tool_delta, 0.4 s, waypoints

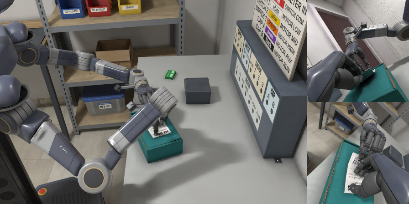R -24 722 785, -5 100 -2, -8 1 100, 28, tips 15 25 125, 21 68 126, 4 68 125, -12 69 122, -27 71 109. L -42 713 856, 27 57 -78, -19 82 54, 0, tips 15 -42 124, 21 -53 125, 4 -52 125, -12 -49 121, -28 -50 109. Base. Camera 1614, -3 61 79, 100 4 0

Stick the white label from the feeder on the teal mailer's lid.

R499501520497500500501t500500500m500499500l500501500 L501500501500500500500t500486494i499508497m501506497r500502499l500500500 B500500500
